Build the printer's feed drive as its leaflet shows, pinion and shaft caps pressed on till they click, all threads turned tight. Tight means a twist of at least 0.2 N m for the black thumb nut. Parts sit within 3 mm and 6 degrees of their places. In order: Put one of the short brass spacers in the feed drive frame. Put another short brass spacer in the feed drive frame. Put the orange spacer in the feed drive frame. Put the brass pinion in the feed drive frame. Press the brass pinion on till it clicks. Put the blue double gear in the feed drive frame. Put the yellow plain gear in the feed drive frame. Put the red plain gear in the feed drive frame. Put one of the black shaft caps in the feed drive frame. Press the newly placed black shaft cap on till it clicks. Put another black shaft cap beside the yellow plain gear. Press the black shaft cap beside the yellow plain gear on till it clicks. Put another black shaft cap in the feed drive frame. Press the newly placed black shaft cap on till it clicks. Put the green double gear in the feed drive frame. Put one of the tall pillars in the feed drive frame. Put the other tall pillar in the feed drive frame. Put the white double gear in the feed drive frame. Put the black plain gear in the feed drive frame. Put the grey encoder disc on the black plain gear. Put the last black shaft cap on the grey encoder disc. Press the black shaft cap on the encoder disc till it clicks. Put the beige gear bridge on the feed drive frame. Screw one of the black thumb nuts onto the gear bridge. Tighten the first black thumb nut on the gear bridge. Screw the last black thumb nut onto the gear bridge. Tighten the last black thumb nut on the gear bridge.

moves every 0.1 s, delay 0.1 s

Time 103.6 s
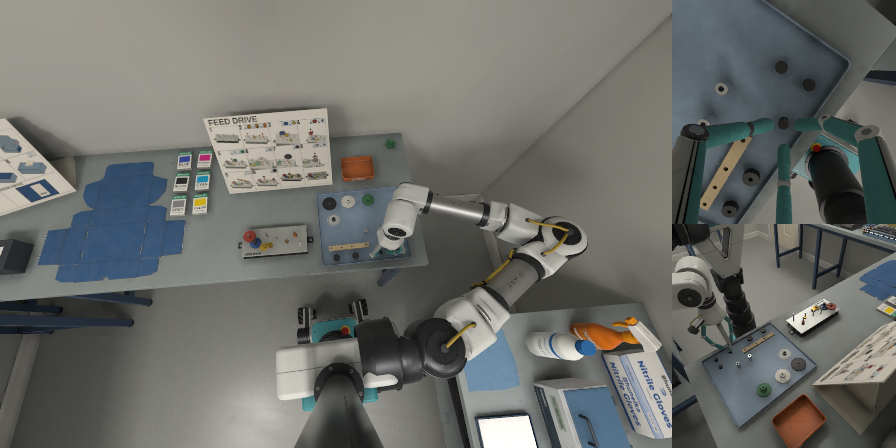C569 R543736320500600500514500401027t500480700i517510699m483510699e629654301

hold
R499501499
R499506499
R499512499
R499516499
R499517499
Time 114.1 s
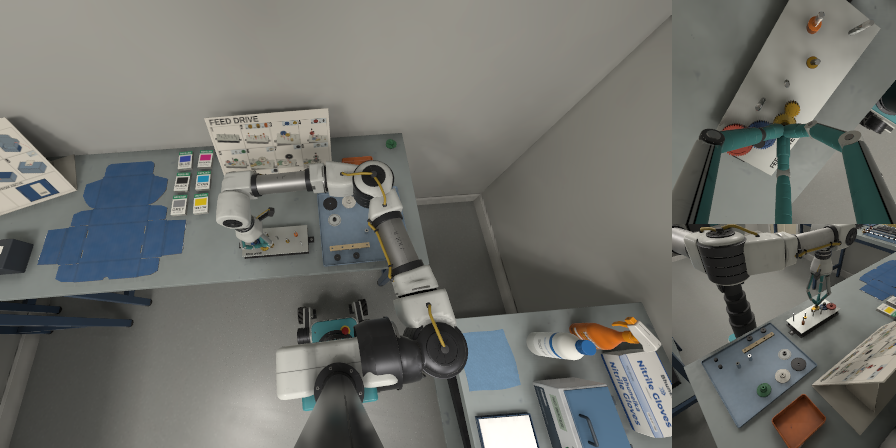C569 R437730324500600500514500401000t500494700i503502699m494502699e525651338

R500516499t500518493i480488491m520490492
R500518499t500519492i479487490m521489491
R500518499
hold
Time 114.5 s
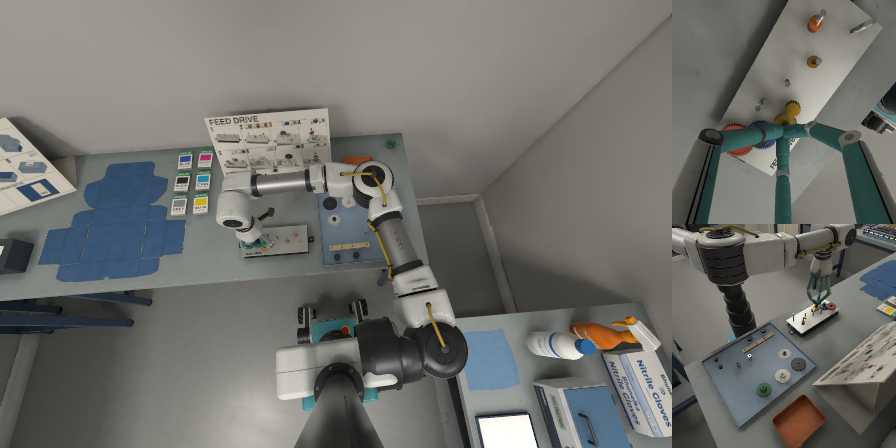C569 R437731324499600501513501401000t500494699i503502698m495501698e524652338

R500515500
R500509500499500499500
R500503499
R500497499
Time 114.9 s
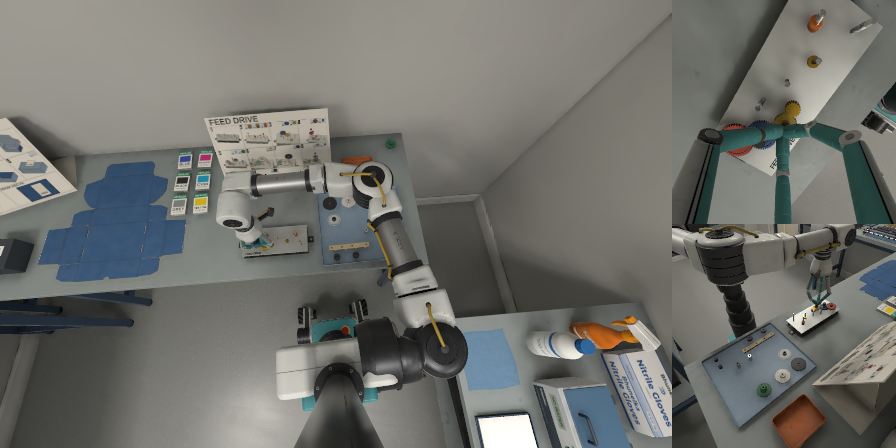C569 R437731324499600500514500401000t500494699i503502698m495501698e524652338

R500494499t500515494i482490493m517492493
Rt500511497i488493496m511495496
Rt500512496i486491494m513494495
Rt500513495i484490493m514493494
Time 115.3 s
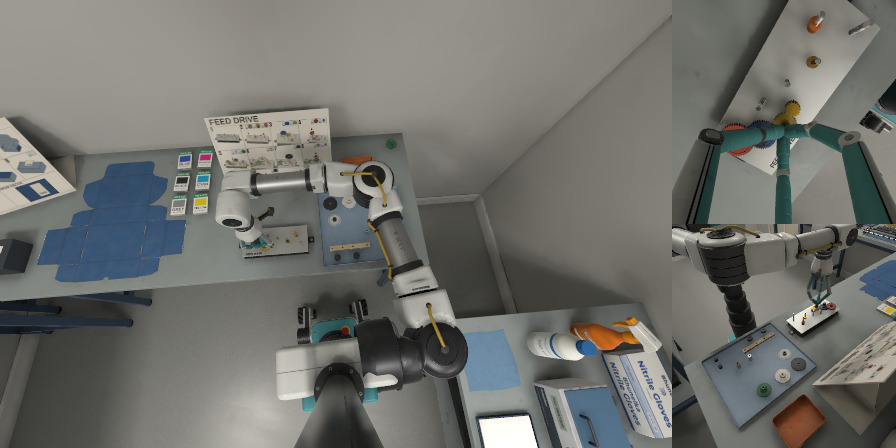C569 R438729323500600500514500401000t500495700i503503700m495502699e525651337

Rt500514494i483489492m516491493
Rt500515494i482488491m517491492
R500498499i481488491
R500491499t500508496i489492494m511494495
R503483499t500494499i504501498m497502499
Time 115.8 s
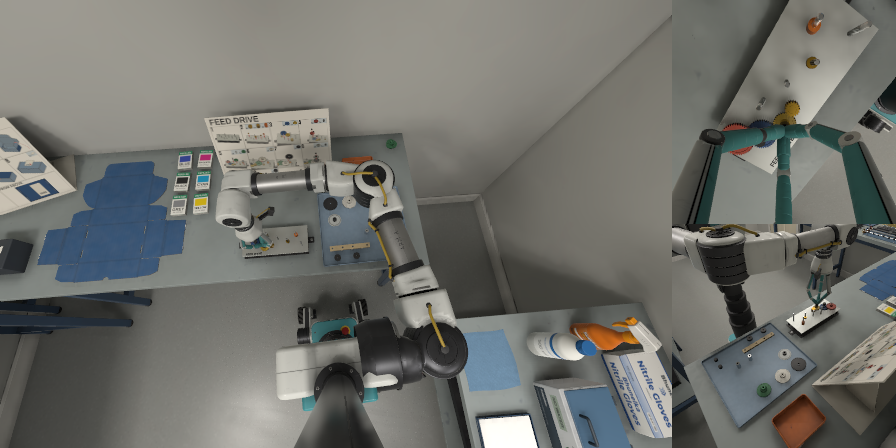C569 R438729323500600500513500401000t500496699i503503700m495503699e526650337

R518479500t500485500i513507500m488507500
R535480501t500485501i514508501m488507501
R553485502
R565490503t500497500
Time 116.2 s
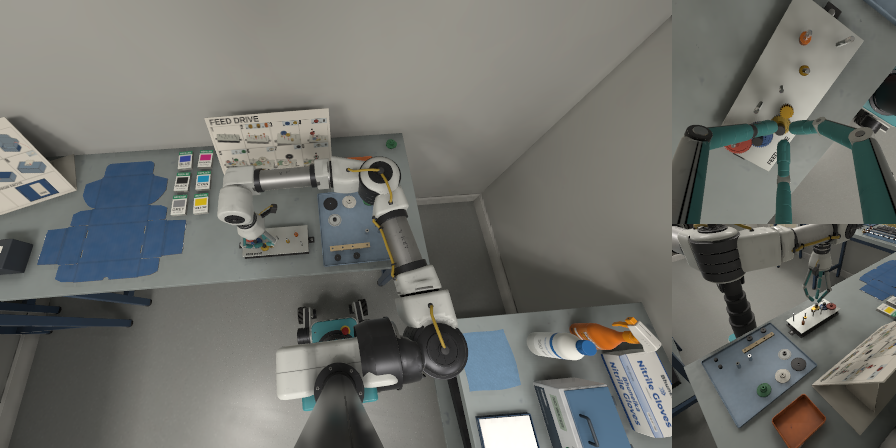C569 R445723324500600500513500401024t500481699i516510700m484509699e535647339

R571495503t500501500i501500500m500501500
R572498503t500501500
R572499503
R572499503
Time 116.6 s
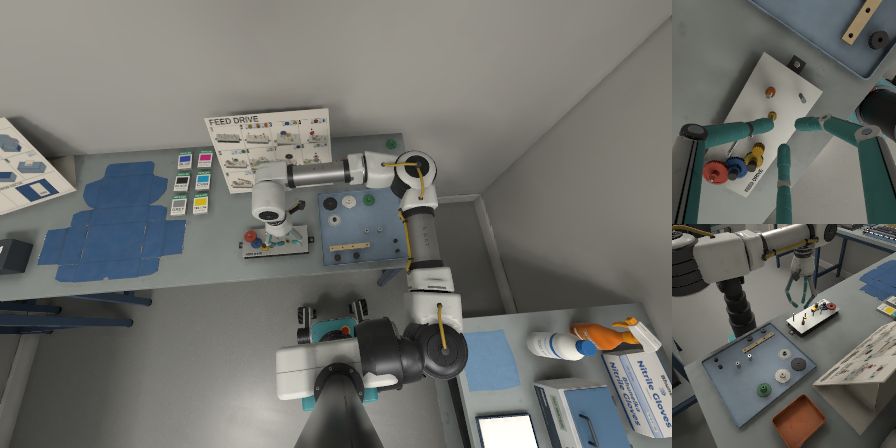C569 R467721325499600500513500401027t500480700i518510700m483510699e558646340

R572499503
R572499503
R571500503
R571500503e575499472
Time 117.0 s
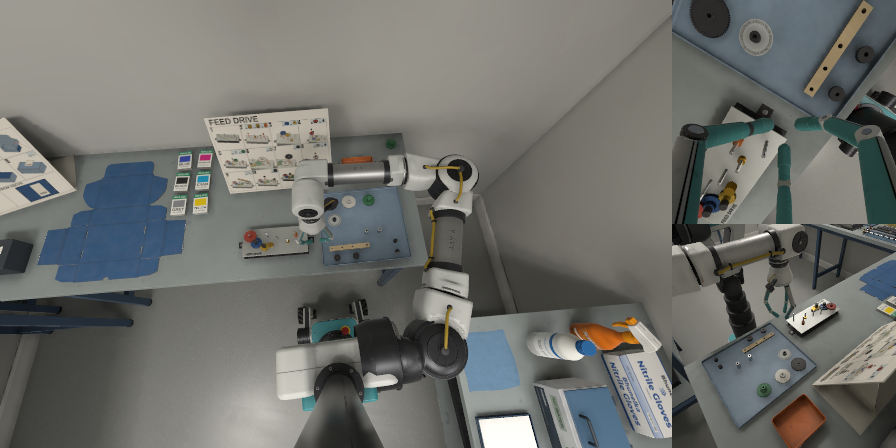C569 R491721327499600500514500401027t500480700i518510700m483510699e582647336

R571499503e572500467
R571499503e572502461
R572499502e570504455
R572499503e569504449
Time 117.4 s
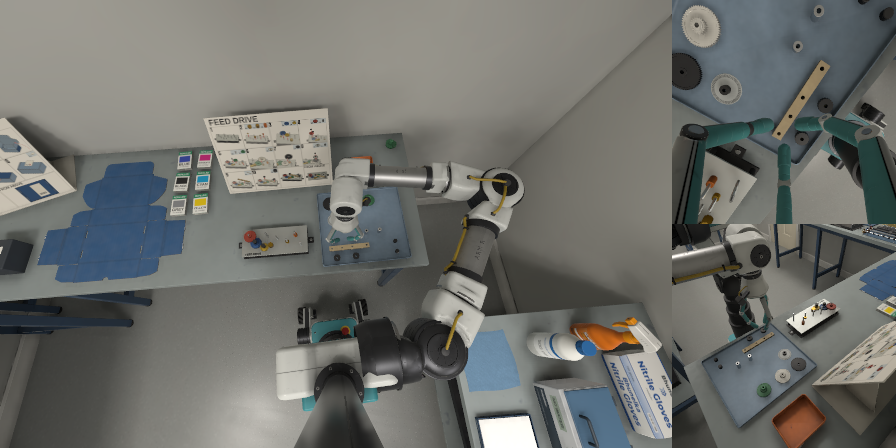C569 R514721328499600500514500401027t500480700i518510700m483510699e606647324

R572500503
R571502503
R569508503
R566515503
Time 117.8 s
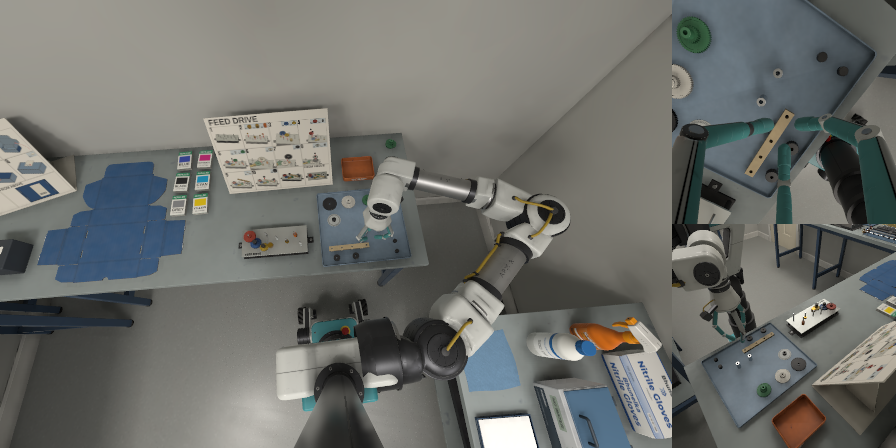C569 R537722330499600500513500401027t500480700i518510700m483510699e626649305

R556525502
R542532501
R526532501
R513527500
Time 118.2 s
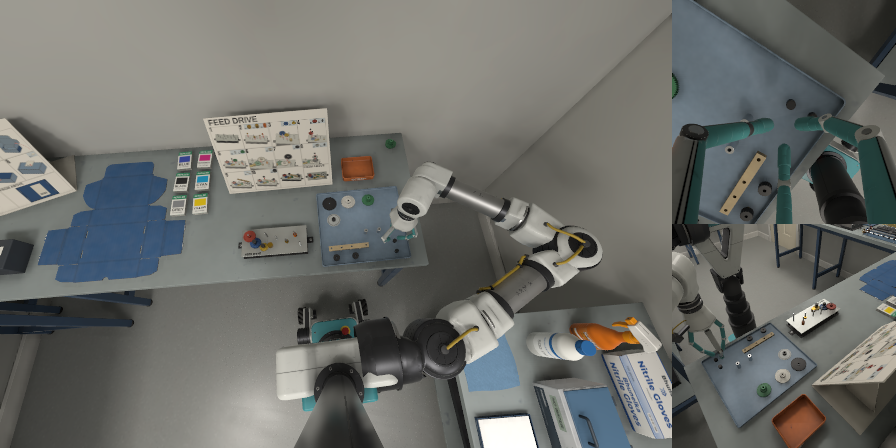C569 R555730331499600499514500401027t500480700i518510700m483510699e635653292

R504517500
hold
hold
hold
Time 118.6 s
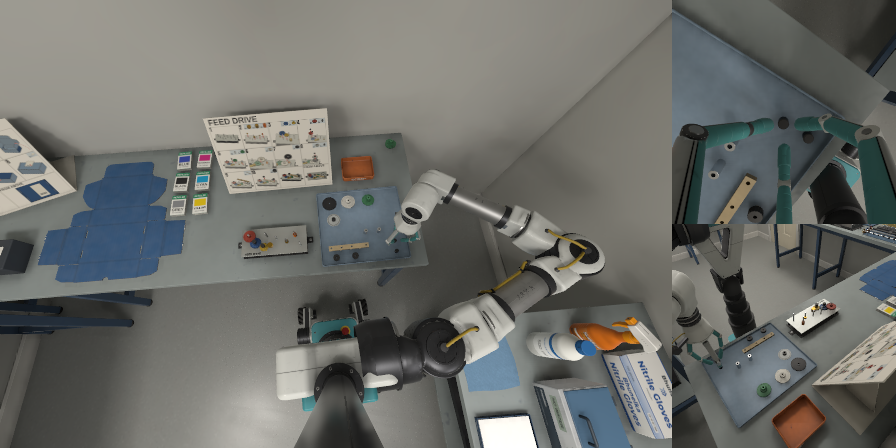C569 R557736331500600500514500401027t500480700i518510700m483510699e635655291

hold
R499503499
R499508499
R499514499e500501499
R499517499
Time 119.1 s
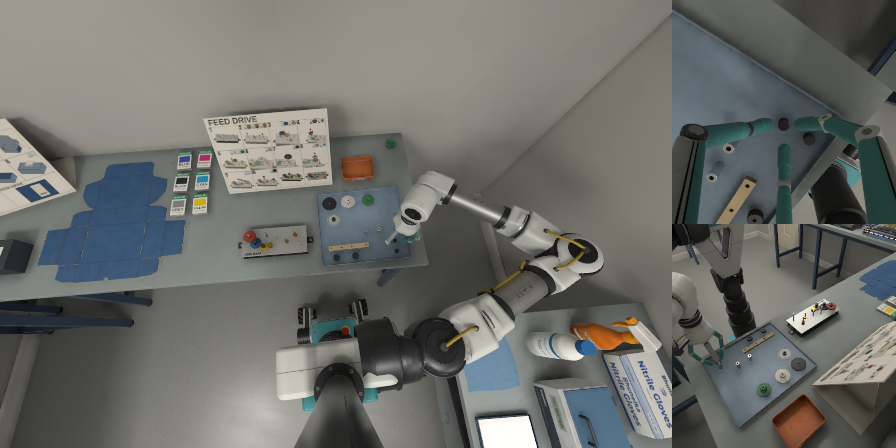C569 R557739331500600500514500401027t500480700i518510700m483510699e635655291

R500516499
R499513499501500500500
hold
hold
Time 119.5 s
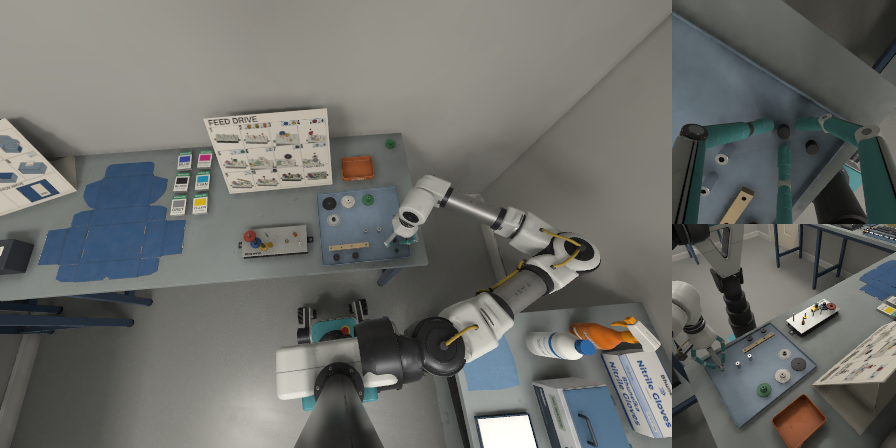C569 R557744331500600500513500401027t500480700i518510700m483510699e635656292

R499500498
hold
Ri499500500
hold
Rt500505500i495498500m504497500
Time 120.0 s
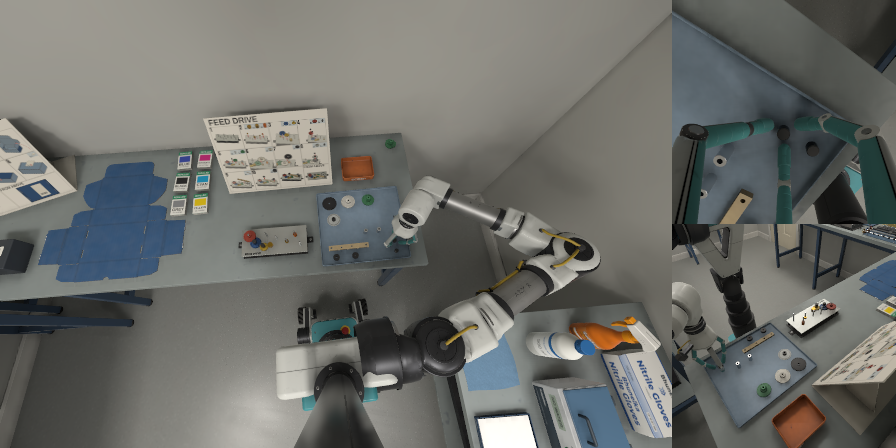C569 R557744331500600500514500401027t500480700i517510699m483510699e635656292

hold
Rt500505500i496497500m504498500
Rt500505500i496497500m504498500
Rt500505500i496497500m504498500
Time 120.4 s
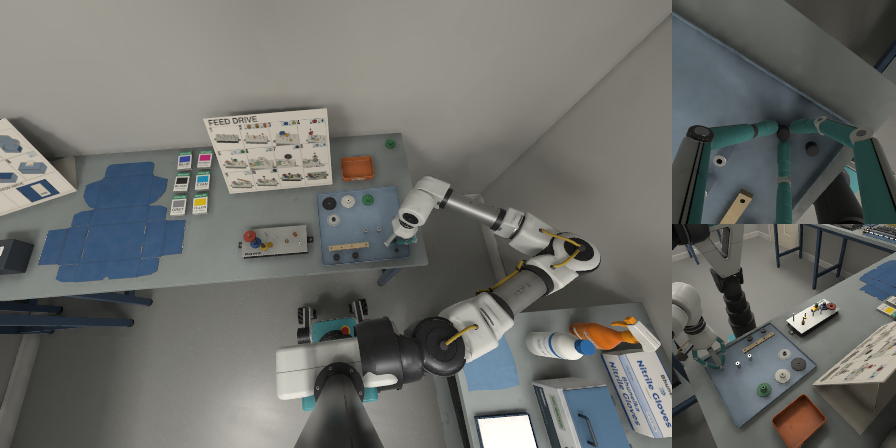C569 R557744331500600500514500401014t500487700i512507699m488507699e635656292

Rt500505500i496498500m504498500
Rt500502499i497498499m503498499
Rt500506497i491495496m508495496
Rt500508496i489494495m511493495
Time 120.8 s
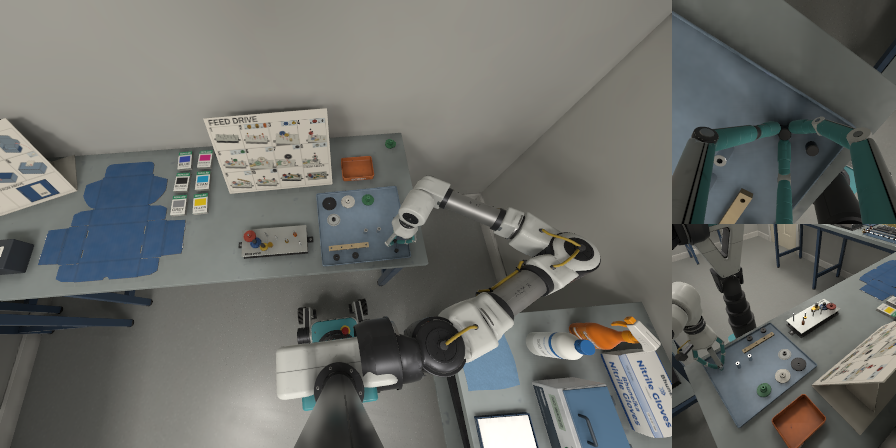C569 R557744331500600500514500401011t500489699i511506700m489506699e635656292

Rt500508497m510494496
R499494499
R499486499
R497474499t500507498
